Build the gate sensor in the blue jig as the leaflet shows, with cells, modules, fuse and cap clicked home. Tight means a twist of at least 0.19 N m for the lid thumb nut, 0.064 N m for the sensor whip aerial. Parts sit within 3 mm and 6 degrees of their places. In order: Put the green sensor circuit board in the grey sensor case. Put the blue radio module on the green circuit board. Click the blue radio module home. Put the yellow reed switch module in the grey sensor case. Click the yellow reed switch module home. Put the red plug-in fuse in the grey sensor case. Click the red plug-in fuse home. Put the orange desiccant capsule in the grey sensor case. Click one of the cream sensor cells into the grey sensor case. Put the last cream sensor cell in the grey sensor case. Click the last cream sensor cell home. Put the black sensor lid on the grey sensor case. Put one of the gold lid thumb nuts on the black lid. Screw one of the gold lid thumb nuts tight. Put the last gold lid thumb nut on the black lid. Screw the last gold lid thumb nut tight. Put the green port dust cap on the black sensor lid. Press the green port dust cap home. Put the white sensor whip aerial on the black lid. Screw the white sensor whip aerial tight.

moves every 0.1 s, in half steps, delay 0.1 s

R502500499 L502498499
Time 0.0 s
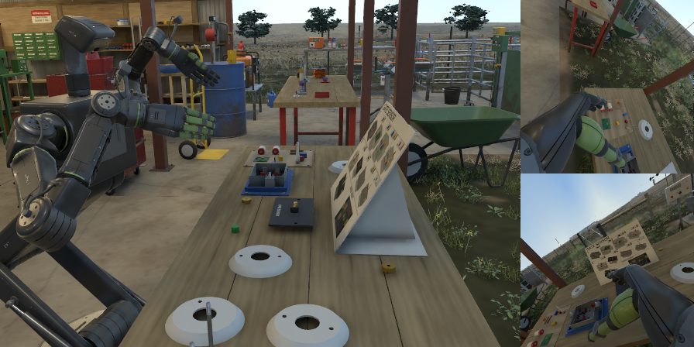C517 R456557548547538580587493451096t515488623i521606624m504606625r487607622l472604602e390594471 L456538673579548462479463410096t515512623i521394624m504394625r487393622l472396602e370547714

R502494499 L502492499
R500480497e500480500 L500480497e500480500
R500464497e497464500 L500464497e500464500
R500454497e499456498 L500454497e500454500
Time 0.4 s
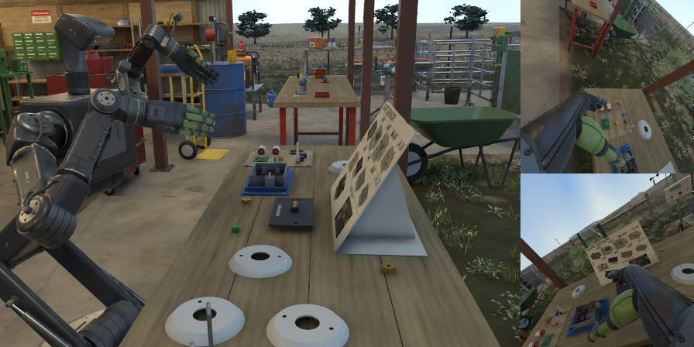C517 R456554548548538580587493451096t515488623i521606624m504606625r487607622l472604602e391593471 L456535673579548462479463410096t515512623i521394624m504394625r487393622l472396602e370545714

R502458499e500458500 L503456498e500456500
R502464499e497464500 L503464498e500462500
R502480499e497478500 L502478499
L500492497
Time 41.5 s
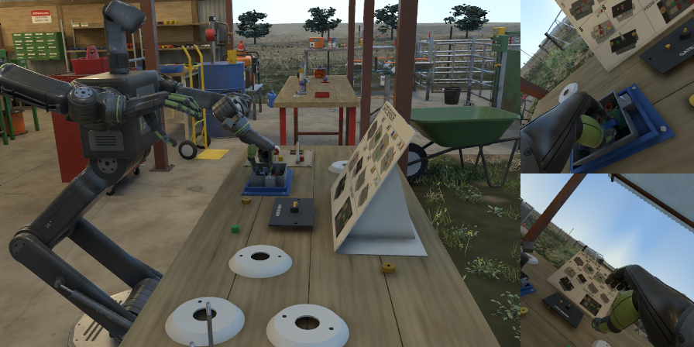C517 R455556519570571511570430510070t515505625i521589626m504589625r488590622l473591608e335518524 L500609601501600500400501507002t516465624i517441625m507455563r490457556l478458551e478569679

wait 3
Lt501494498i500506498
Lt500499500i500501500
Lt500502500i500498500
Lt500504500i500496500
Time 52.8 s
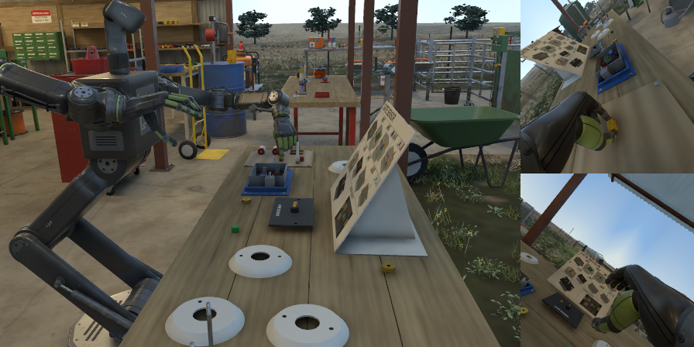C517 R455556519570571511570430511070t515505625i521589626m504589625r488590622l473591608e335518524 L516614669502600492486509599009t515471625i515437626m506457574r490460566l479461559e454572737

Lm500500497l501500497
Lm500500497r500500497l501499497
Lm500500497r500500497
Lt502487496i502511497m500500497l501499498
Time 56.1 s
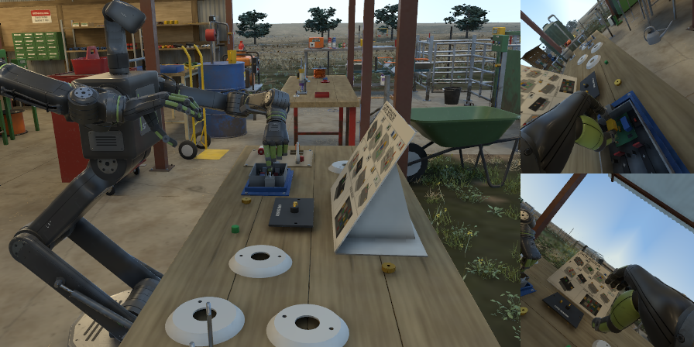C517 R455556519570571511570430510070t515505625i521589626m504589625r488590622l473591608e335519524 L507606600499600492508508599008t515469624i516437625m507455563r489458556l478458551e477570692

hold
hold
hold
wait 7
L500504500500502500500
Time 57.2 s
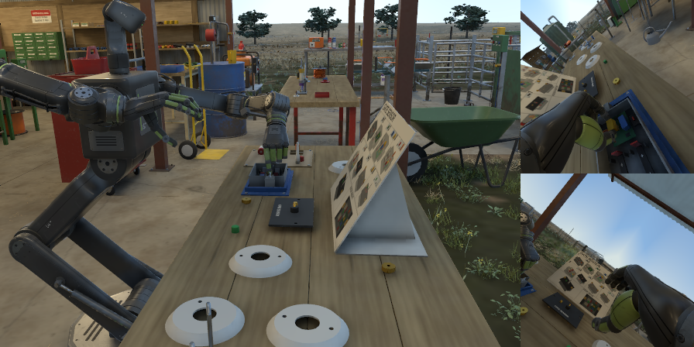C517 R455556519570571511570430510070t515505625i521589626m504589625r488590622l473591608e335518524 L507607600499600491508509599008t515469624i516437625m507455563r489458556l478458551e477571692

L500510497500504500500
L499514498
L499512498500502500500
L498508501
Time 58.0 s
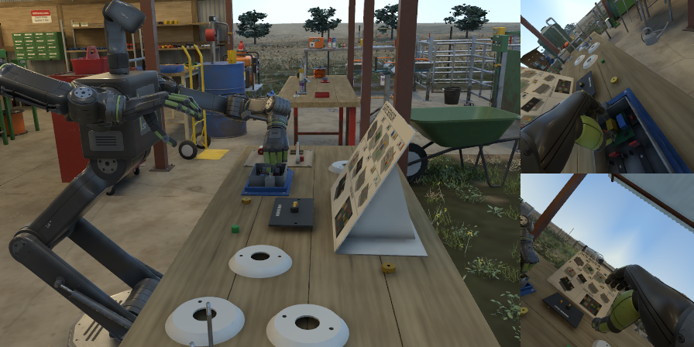C517 R455556519570571511570430510070t515505625i521589626m504589625r488590622l473591608e335518524 L507609599499600492510509599008t515469624i516437625m507455563r489458556l478458551e477573691

hold
hold
L500498503
L500494503t503488497r500499500
L498494504
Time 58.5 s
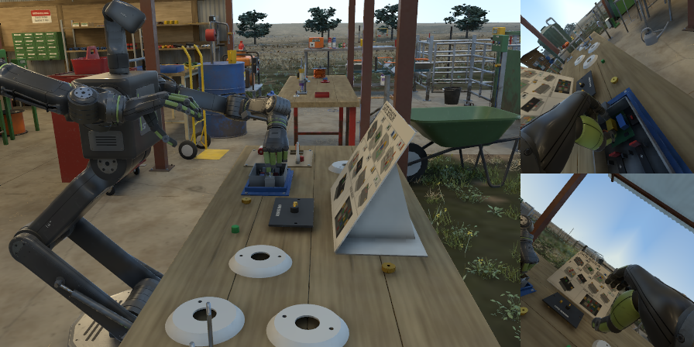C517 R455556519570571511570430510070t515505625i521589626m504589625r488590622l473591608e335518524 L507609599498600492510508599008t515469624i516437625m507455563r489458556l478458551e477572691

hold
L500500503
L498504501
L498504501
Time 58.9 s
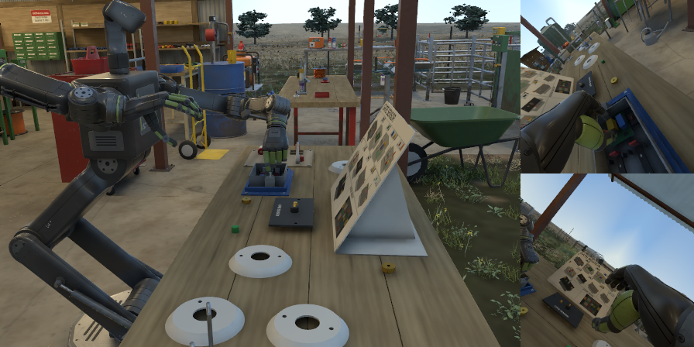C517 R455556519570571511570430510070t515505625i521589626m504589625r488590622l473591608e335518524 L506609600498600492510509599008t516469624i516437625m507455563r490457556l478458551e477572691

hold
hold
hold
hold
hold
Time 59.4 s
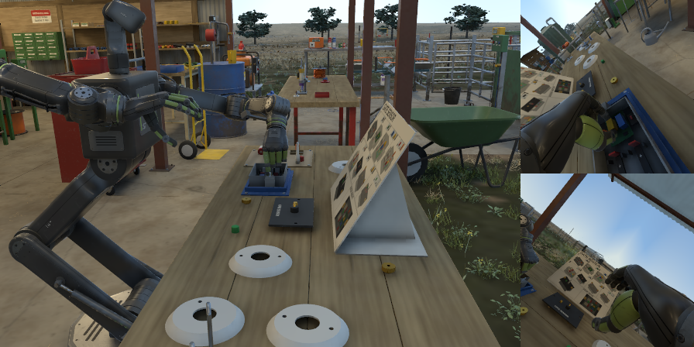C517 R455556519570571511570430510070t515505625i521589626m504589625r488590622l473591608e335518524 L506609599498600492510509599008t516469624i516437625m507455563r490457556l478458551e477573691

hold
Lt500488496
L500500503
hold
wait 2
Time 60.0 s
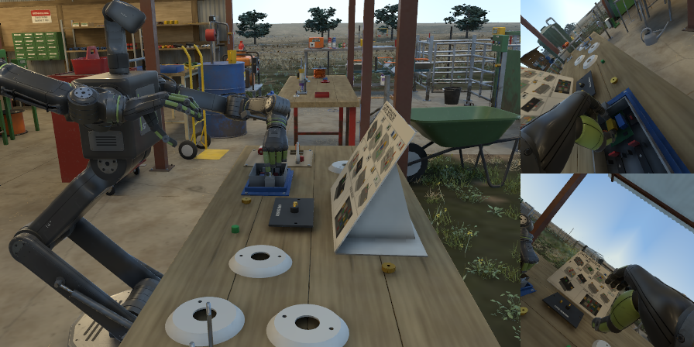C517 R455556519570571511570430510070t515505625i521589626m504589625r488590622l473591608e335518524 L506609600498600492510509599008t516469624i516437625m507455563r490457556l478458551e477573691

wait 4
L501498502
hold
hold
hold
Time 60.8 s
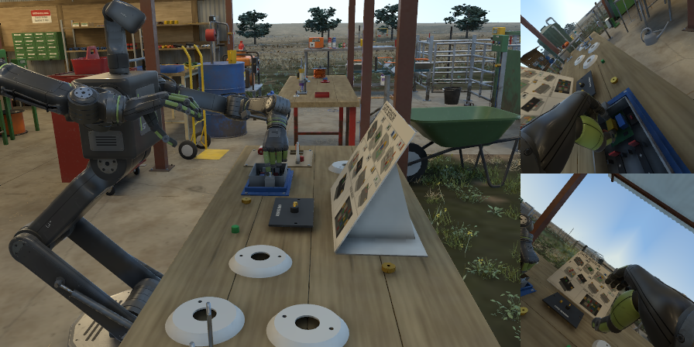C517 R455556519570571511570430510070t515505625i521589626m504589625r488590622l473591608e335518524 L506609600498600492510508599008t516469624i516437625m507455563r490457556l478458551e477572691

hold
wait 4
Lt500494499i500506499
Lt500499500i500501500
Lt500502500i500498500
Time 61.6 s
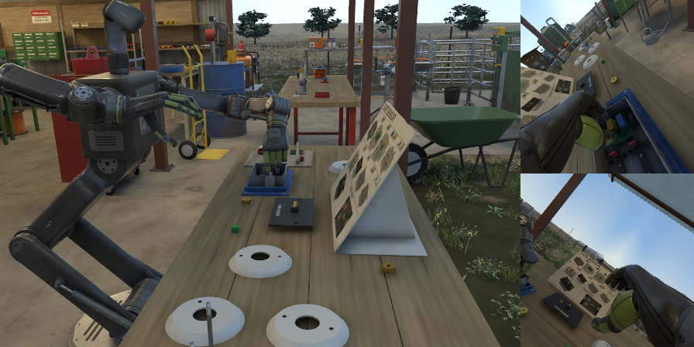C517 R455556519570571511570430510070t515505625i521589626m504589625r488590622l473591608e335518524 L506609600498600492510508599008t515470624i515437626m507455563r490457556l478458551e477572691

Lt500503500i500497500
hold
hold
Li500499500m500501505r500500503l500501501
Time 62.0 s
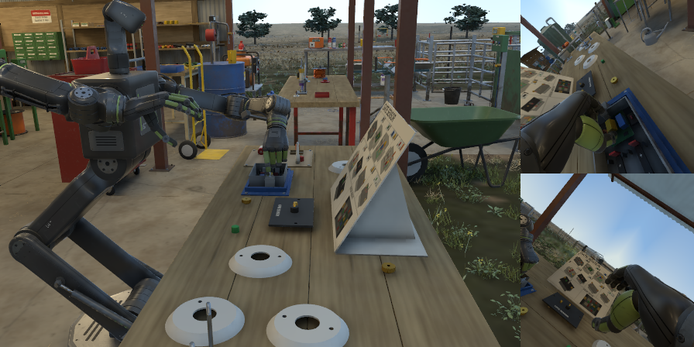C517 R455556519570571511570430510070t515505625i521589626m504589625r488590622l473591608e335518524 L506609600498600492510508599013t515472624i515434626m507455563r490457556l478458551e477572691

L498498501t500501500m500501506r500502506l501502505
Li500499500m500500506r500501504l500502504
Lm500500503r500502505l501502506
Lm500500502r500501504
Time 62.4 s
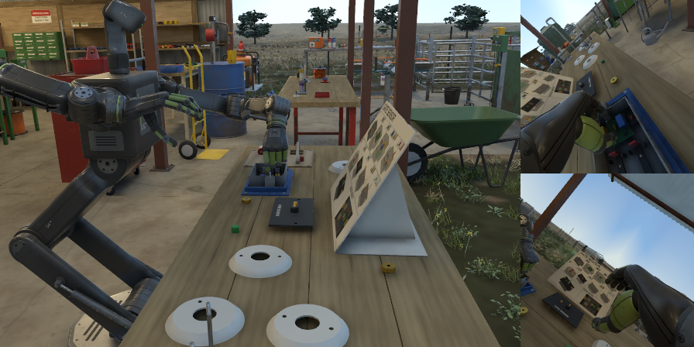C517 R455556519570571511570430510070t515505625i521589626m504589625r488590622l473591608e335518524 L506609599498600492510508599014t515473624i515433626m507456569r490458561l478461555e477573691

Lt500501500m499500502r500502503l501500504
Lr500500502l501500502
L500494503m500500502r500500502
L500486503m500500502l500500501
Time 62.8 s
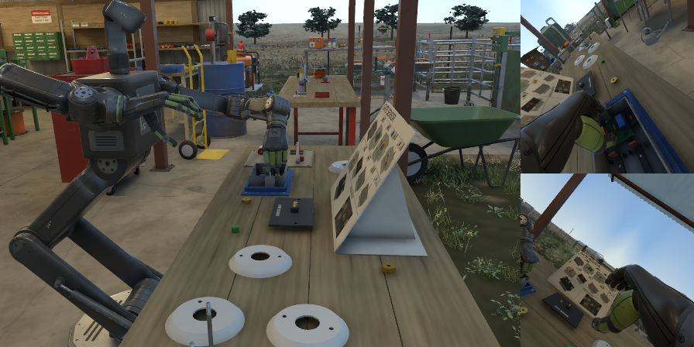C517 R455556519570571511570430510070t515505625i521589626m504589625r488590622l473591608e335518524 L506609599498600492510508599015t515474624i515432626m506456571r490460565l479461559e477572691

L500478503m500500502
L501476502m500500502
L501480502m500500502
hold
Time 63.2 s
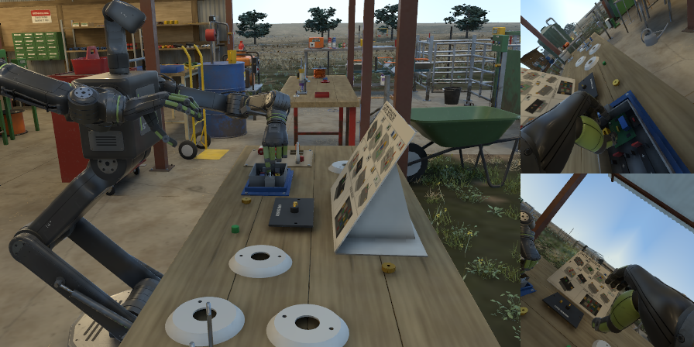C517 R455556519570571511570430510070t515505625i521589626m504589625r488590622l473591608e335518524 L506605600498600492510508599014t515474624i515432626m506457573r490460566l478461560e477571691

hold
hold
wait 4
L505490504502490499500t500507501i500493500
L514480505503478500500
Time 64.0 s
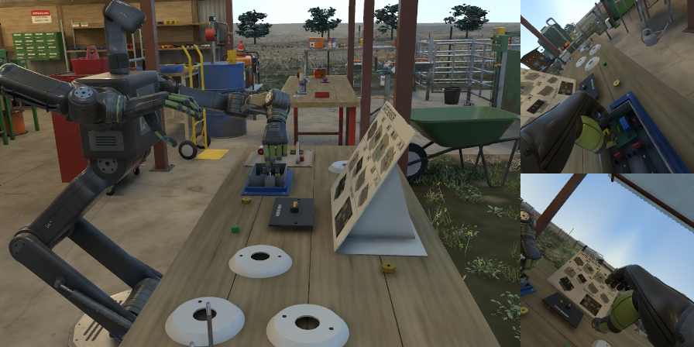C517 R455556519570571511570430510070t515505625i521589626m504589625r488590622l473591608e335518524 L506604600498600492509508599015t515474624i515432626m506457574r490460566l478461560e477570691

L519480506503470500500t500506500
L519488506503468500500e503478510
L520492508503466500500
L522490506503466500500
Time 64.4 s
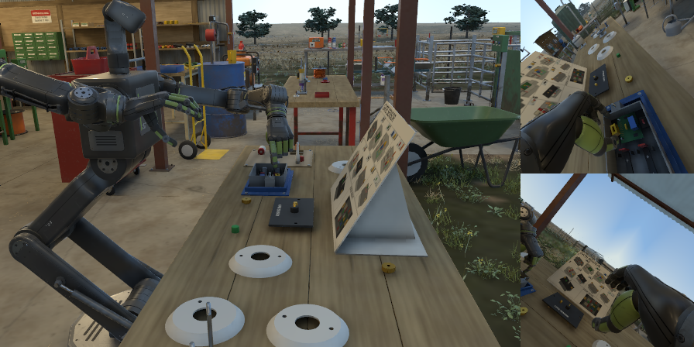C517 R455556519570571511570430510070t515505625i521589626m504589625r488590622l473591608e335518524 L511601601500600494484506599025t515481624i515425626m506457574r490460566l478461560e478566694

L521492505503466500500
L521490505503466500500
L522490506503466500500
L522490506503466500500
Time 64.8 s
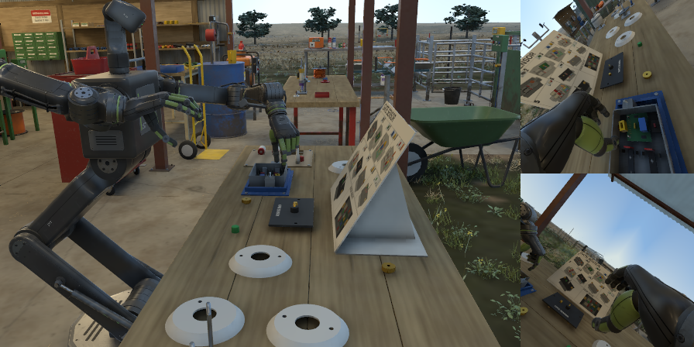C517 R455556519570571511570430510070t515505625i521589626m504589625r488590622l473591608e335518524 L516599602501600497459503591025t515481624i515425626m506457574r490460566l478461560e478562694

L519492506504466502500
L520492508504466502500
L522490506503466500500e503478493
L521492505503468500500
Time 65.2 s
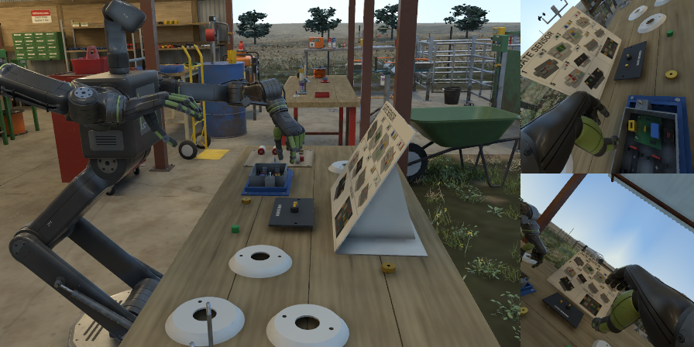C517 R455556519570571511570430510070t515505625i521589626m504589625r488590622l473591608e335518524 L520598603500600499437501578025t515481624i515425626m506457574r490460566l478461560e479559693

L512492503502480499500
hold
hold
hold
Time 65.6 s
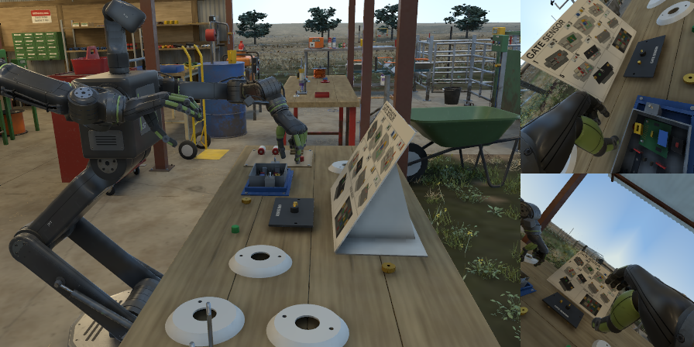C517 R455556519570571511570430510070t515505625i521589626m504589625r488590622l473591608e335518524 L522597604501600500431500572025t515481624i515425626m506457574r490460566l478461560e479557692

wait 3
L493500500501512492500t500495500i500506499
L486500498504522482500
L482498496505526479500t500495500i500505500
L482498496504526478500t500498500i500502500
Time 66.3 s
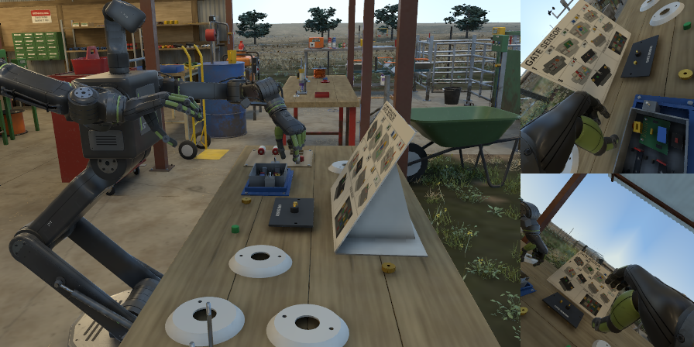C517 R455556519570571511570430510070t515505625i521589626m504589625r488590622l473591608e335518524 L521597603509600502439504579019t515477624i515430625m506457574r490460566l478461560e479558693

L483500497504526478500t500494499i500506499m500500498r500500498l501500498
L483500497504526478500t500499500i500502500m500499500r500501500l501500500
L483498497505526479500t500495499i500506499m500500499r500500499l500500499
L483500497505526479500t500502501i500498501m500500501r500500501l500500501
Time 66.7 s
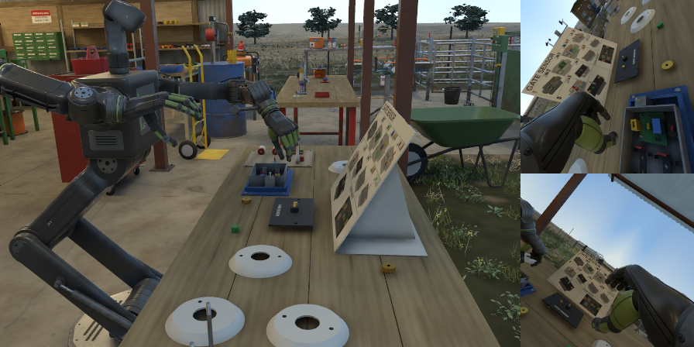C517 R455556519570571511570430510070t515505625i521589626m504589625r488590622l473591608e335518524 L518597602526597502457510590013t515473624i516434625m506456573r490460565l479461559e478558696

L483500497504526478500
L484502499504526478500
L484504499504526478500t500501500i499499500
L484506499505526479500
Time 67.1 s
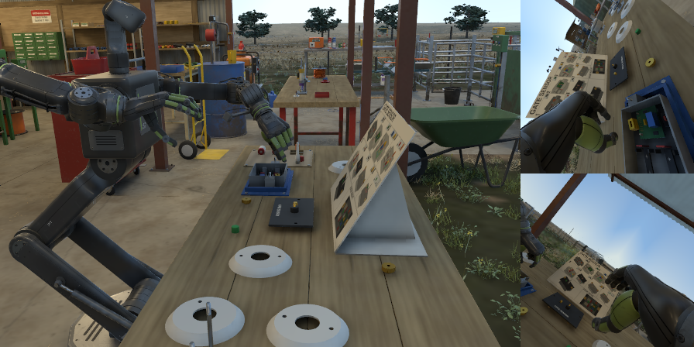C517 R455556519570571511570430510070t515505625i521589626m504589625r488590622l473591608e335518524 L515597601539592499475512596015t515475625i516432626m506457574r490460566l479461560e478559698

L486512498505526479500
L487518499503524480500
L491530501501518484500e497508510
L496536501501512492500e498512504
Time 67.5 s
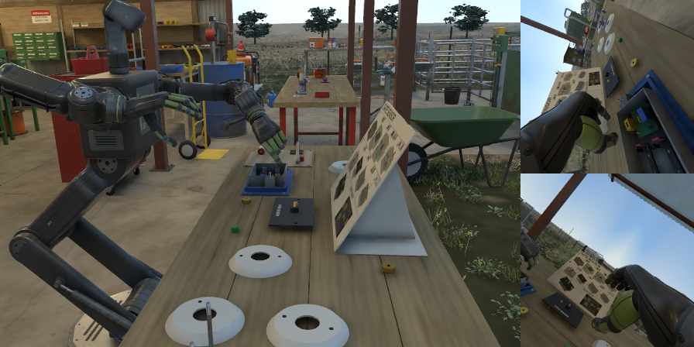C517 R455556519570571511570430510070t515505625i521589626m504589625r488590622l473591608e335518524 L513600600552585494495510599015t515475624i515432625m506457574r490460566l479461560e477561701

L498524501502506496500
hold
hold
L501498502
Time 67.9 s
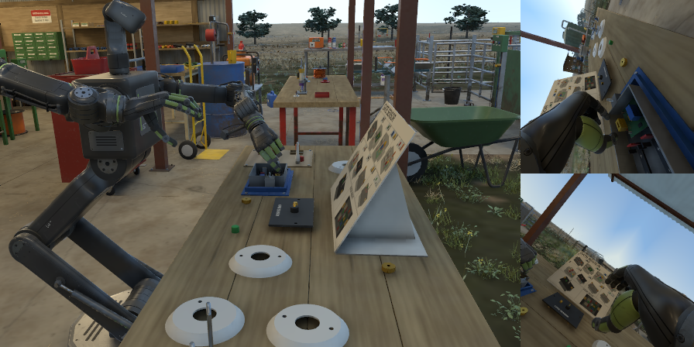C517 R455556519570571511570430510070t515505625i521589626m504589625r488590622l473591608e335518524 L512605600556583492501509600016t515475624i515432625m506457574r490460566l479461560e477562702

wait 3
L502506499
L503516498500498500500
L502520499
L500518500497498500500
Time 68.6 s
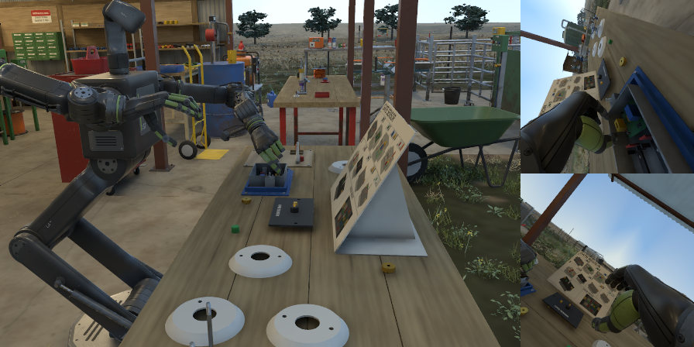C517 R455556519570571511570430510070t515505625i521589626m504589625r488590622l473591608e335518524 L512606599556583492501509600016t515475624i515432625m506457574r490460566l479461560e477563701

L500516500
L500514500
L500508500
Li500499500
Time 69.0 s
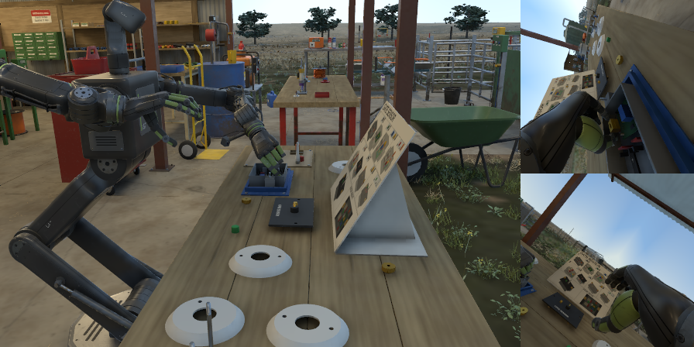C517 R455556519570571511570430510070t515505625i521589626m504589625r488590622l473591608e335518524 L513610599556582492500510599015t515475624i515433625m506457574r490460566l479461560e476567701

hold
hold
Li500498500
Li500497500
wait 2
Lt500495500i500503501
hold
Lt500495500i500504500
Lt500495500i501507500
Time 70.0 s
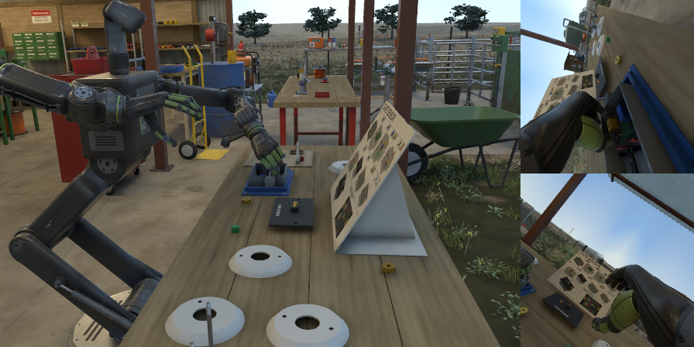C517 R455556519570571511570430510070t515505625i521589626m504589625r488590622l473591608e335518524 L512611599556582491500510599011t515472624i515435626m506456574r490460566l479461560e476567701

L501500504t500499499i500504499
Lt501494498i501508498m500500499r500500499l500500499
Lt501489497i502512496m500500497r500500497l501500497
Lt501486496i502512496
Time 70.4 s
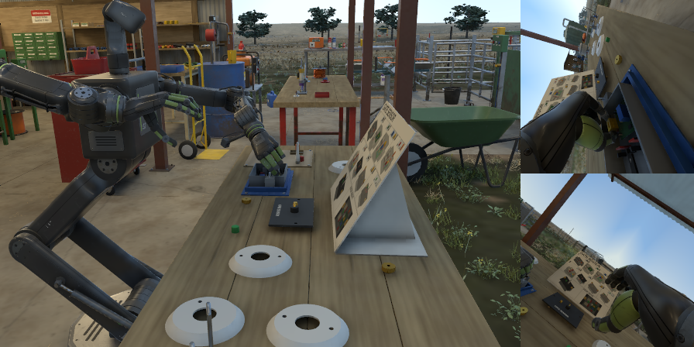C517 R455556519570571511570430510070t515505625i521589626m504589625r488590622l473591608e335518524 L512611599556582492500510599009t515471624i515437626m506456574r490460566l479461560e476567701

Li502512496m500500497r500500497
Lt502486496m500500497r500500497l501500497
Li502513496m500500497
Lm500500497r500500497
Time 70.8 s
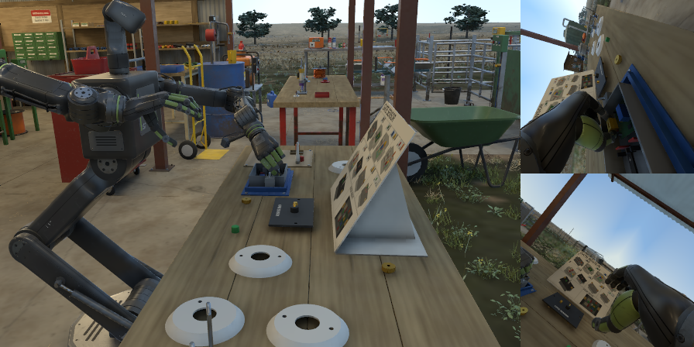C517 R455556519570571511570430510070t515505625i521589626m504589625r488590622l473591608e335518524 L512611599556582492500510599008t515470624i516438625m507456570r490460562l479461556e476567701

Lm500500497r500499497l500500498
hold
Lm500500497r500499497l500499498
hold
Lm500500497r500499498
L501492502m500499498l500499499
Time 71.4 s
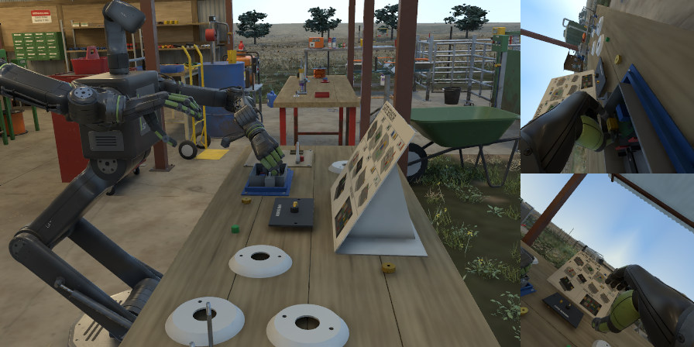C517 R455556519570571511570430510070t515505625i521589626m504589625r488590622l473591608e335518524 L512611599556582492500510599008t515470624i516438625m507456565r490459557l479460552e476567701

L501482502
L501462502
L500440503r499499499l500499499
L498432514499496506500
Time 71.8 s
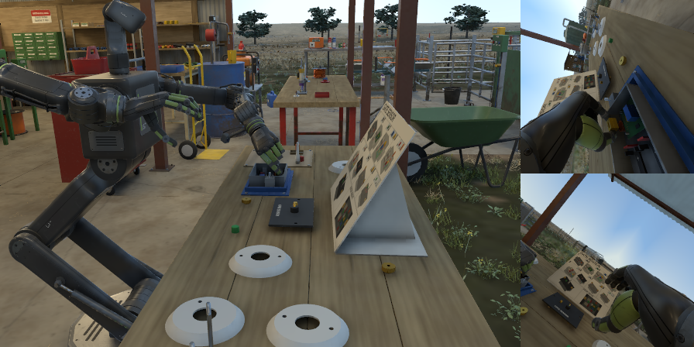C517 R455556519570571511570430510070t515505625i521589626m504589625r488590622l473591608e335518524 L513605599556582492500510599008t515470624i516438625m507455563r490458556l478459551e476565701

L497444537493490515500
L500464554488484524500
L500482564486482528500
L499492567484482529500e476498559
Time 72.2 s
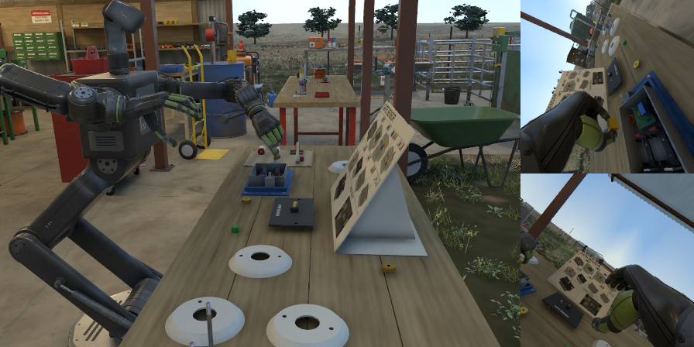C517 R455556519570571511570429510070t515505625i521589626m504589625r488590622l473591608e335518524 L512595607546588491490516598008t515470624i516438625m507455563r490458556l478458551e475559707

L499496567484482529500
L499496567485482531500
L498498566485482531500
L499498567484480529500
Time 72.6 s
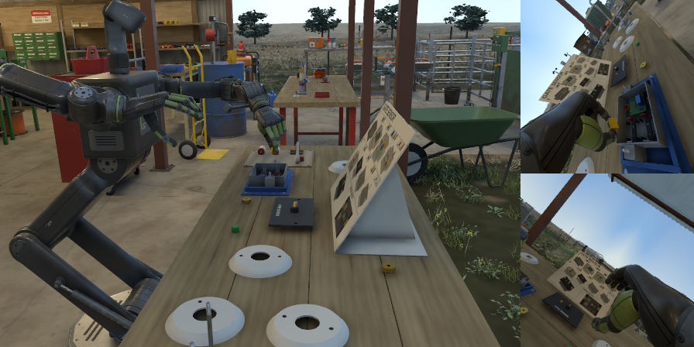C517 R455556519570571511570429510070t515505625i521589626m504589625r488590622l473591608e335518524 L510595623525595483470524592008t515470624i516438625m507455563r490458556l478458551e467560724

L499498567486480528500
L499498567487482529500
L500500564485482531500
L500504562484480529500
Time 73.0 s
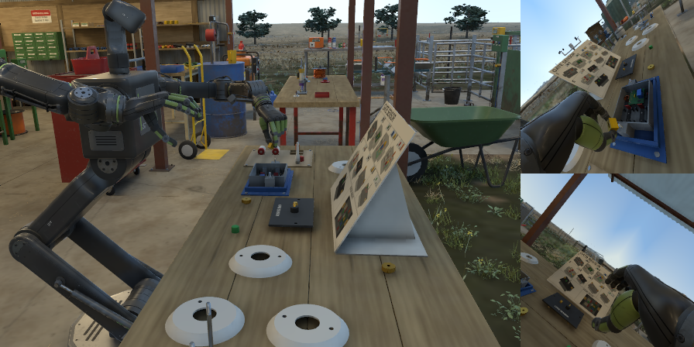C517 R455556519570571511570429510070t515505625i521589626m504589625r488590622l473591608e335518524 L509594637508596474451526583008t515470624i516438625m507455563r490458556l478458551e459561735

L499508560484480529500
L501508556485482531500e465502533
L503512555485482531500e467500529
L503516552486482528500
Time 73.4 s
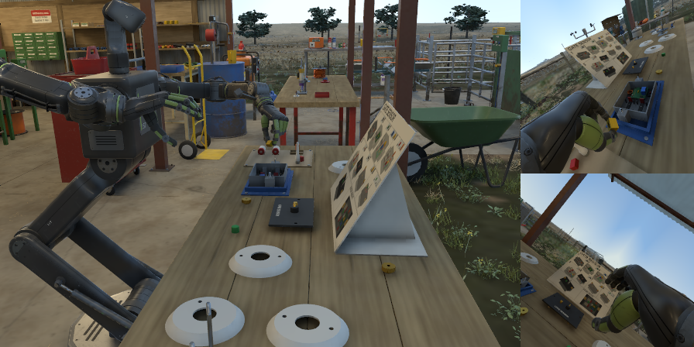C517 R455556519570571511570429510070t515505625i521589626m504589625r488590622l473591608e335518524 L508596649492592462434523572008t515470624i516438625m507455563r490458556l478458551e451562742

L501518549486482528500
L502518548484482529500
L503520545485480531500
L503522545485480531500
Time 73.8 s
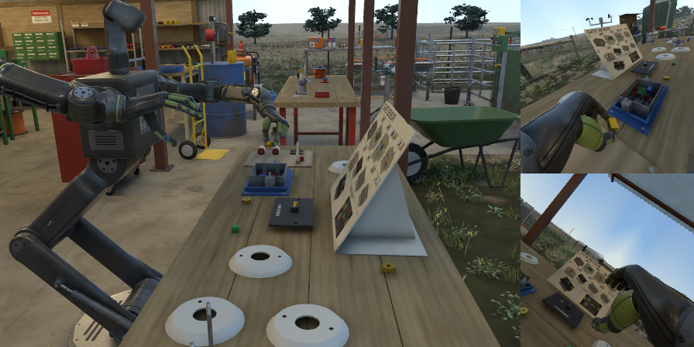C517 R455556519570571511570429511070t515505625i521589626m504589625r488590622l473591608e335518524 L508600658479584450421516559008t515470624i516438625m507455563r490458556l478458551e444564747

L502526543484482529500
L503532538488486524500
L502538523492490516500
L501544512496494508500
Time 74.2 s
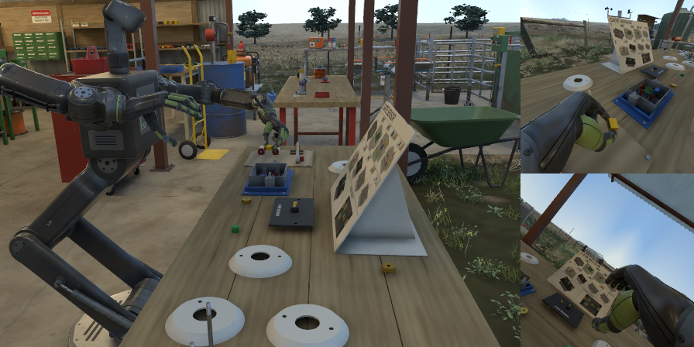C517 R455556519570571511570429511070t515505625i521589626m504589625r488590622l473591608e335518524 L507605665472575440413507549008t515470624i516438625m507455563r490458556l478458551e440566749

L501544504
L502532499
hold
hold
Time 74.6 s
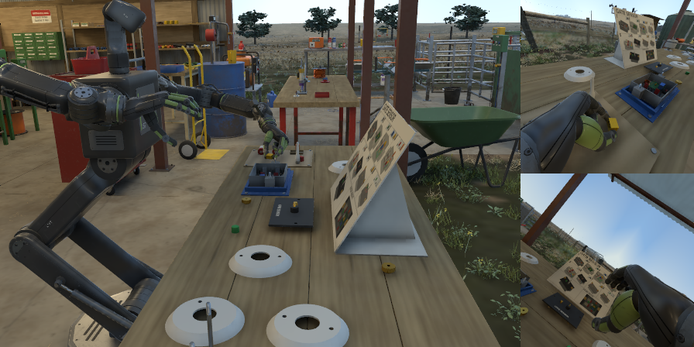C517 R455556519570571511570430511070t515505625i521589626m504589625r488590622l473591608e335518524 L508613666472574439412506547008t515470624i516438625m507455563r490458556l478458551e439569749

L500500500
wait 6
L502498499
hold
hold
hold
L500504500
L500506500
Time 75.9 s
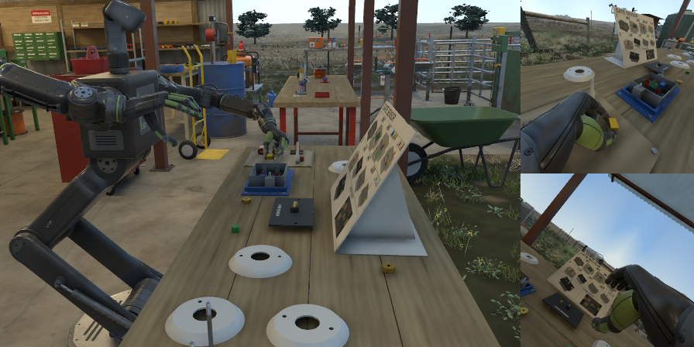C517 R455556519570571511570429511070t515505625i521589626m504589625r488590622l473591608e335518524 L508613666472574439412506547008t515470624i516438625m507455563r490458556l478458551e440569749

L500508500
L502506499
L502504499
hold
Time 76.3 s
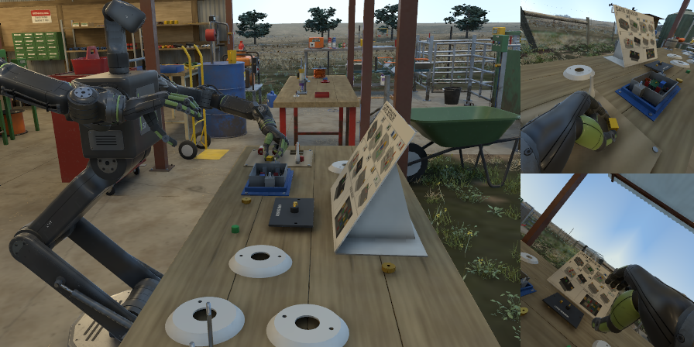C517 R455556519570571511570429511070t515505625i521589626m504589625r488590622l473591608e335518524 L507615666472574439412506548008t516470624i516438625m507455563r490458556l478458551e440570748

hold
Lt501493498i501506498
Lt499500500i500501500
Lt500502500i500498500
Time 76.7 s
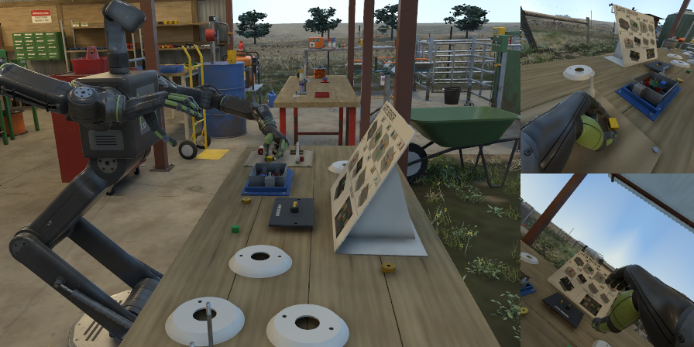C517 R455556519570571511570429511070t515505625i521589626m504589625r488590622l473591608e335518524 L507615666472574439412506547009t516470624i516437626m507455563r490458556l478458551e440570748

Lt500505500i500496500
Lt500507500i500494499m500500502r500501502l500501501
Lt499507500i500494499m500501505r500502506l501503503
Lt498507500i499497500m500500506r500501505l501502505
